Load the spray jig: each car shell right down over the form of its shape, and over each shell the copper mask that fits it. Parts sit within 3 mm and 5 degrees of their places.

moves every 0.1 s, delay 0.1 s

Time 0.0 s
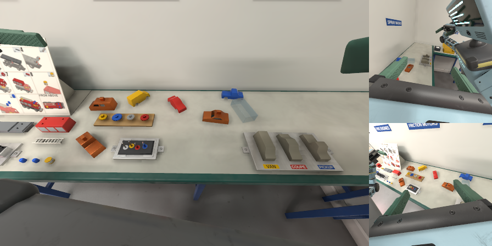C551 R541509282450549571582499557110e628529252 L434520299600506500500507400110e369580256 E508551

hold
R500497500 L500497500
R500489499e495494506 L500489499e496487497
R500481499501500500500e494487507 L500481499e495478495
R500478499e495484504 L500478499501500500500e496475495
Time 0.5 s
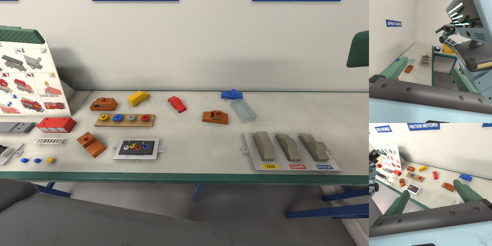C551 R541508282450549571582499558110e627530254 L434519299600506500500507400110e368580257 E508551

R500481500e496484502 L500481500e497477495
R500488501499500500500e497489501 L500488501e498483495
R500496502e498496501 L500496502499500500500
Re499500501
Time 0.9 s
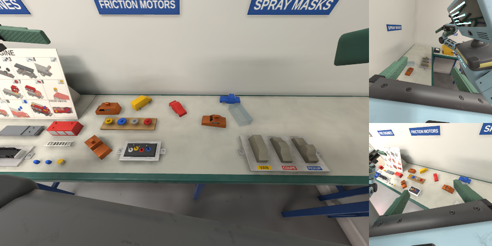C551 R541509285450549571582499557110e626532257 L434520302600506500499507400110e367578257 E508551

hold
hold
hold
R498505510500500500460
